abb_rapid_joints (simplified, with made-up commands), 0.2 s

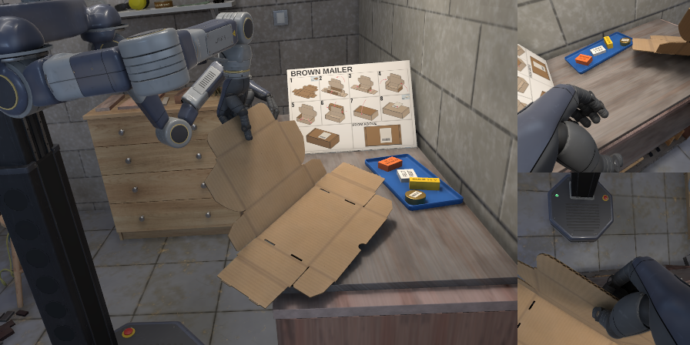R joints 15 97 -88 82 99 -96 -74, 467 -62 1073, 43 -40 -81, -65 48 -58, 0, tips 16 39 123, 21 51 124, 3 51 125, -12 52 119, -27 50 108. L joints 29 31 11 93 42 -109 -20, 472 309 993, -8 -46 -88, -99 17 0, 52, tips 15 -13 125, 21 -80 125, 4 -80 125, -12 -81 122, -27 -83 110. Torso joints 635. Base. Camera 570 -968 1390, -8 91 -41, 99 5 -9
T_ROB_R: MoveAbsJ [15.2,97.3,-87.8,82.2,98.9,-96.0,-73.5], v10, fine, tool0;
T_ROB_R: g_MoveTo 0.0;
T_ROB_R: Set_thumb [15.7,39.2,123.0];
T_ROB_R: Set_index [21.2,51.3,124.5];
T_ROB_R: Set_middle [3.0,50.9,125.1];
T_ROB_R: Set_ring [-11.9,51.9,119.4];
T_ROB_R: Set_little [-26.9,49.8,108.4];
T_ROB_L: MoveAbsJ [29.4,30.7,10.7,93.4,41.7,-108.9,-19.9], v10, fine, tool0;
T_ROB_L: g_MoveTo 51.9;
T_ROB_L: Set_thumb [15.2,-13.4,124.5];
T_ROB_L: Set_index [20.9,-80.2,125.2];
T_ROB_L: Set_middle [3.9,-80.4,125.1];
T_ROB_L: Set_ring [-12.4,-81.3,121.6];
T_ROB_L: Set_little [-27.2,-82.8,109.6];
Set_torso [635.3];
Set_base [0.0,0.0,0.0];

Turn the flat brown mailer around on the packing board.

T_ROB_R: MoveAbsJ [14.4,98.1,-87.0,77.5,100.3,-96.2,-62.7], v100, fine, tool0;
T_ROB_R: Set_thumb [20.0,74.8,102.7];
T_ROB_R: Set_index [19.0,31.3,114.1];
T_ROB_R: Set_middle [5.3,37.5,117.5];
T_ROB_R: Set_ring [-11.8,51.5,119.2];
T_ROB_R: Set_little [-26.8,49.2,108.5];
T_ROB_L: MoveAbsJ [29.4,30.8,10.8,93.4,41.8,-109.0,-19.8], v10, fine, tool0;
T_ROB_L: g_MoveTo 52.3;
T_ROB_L: Set_thumb [15.5,-13.6,124.4];
T_ROB_L: Set_index [20.9,-79.9,125.3];
T_ROB_L: Set_middle [3.9,-80.8,125.2];
T_ROB_L: Set_ring [-12.4,-81.1,121.6];
T_ROB_L: Set_little [-27.3,-82.6,109.6];
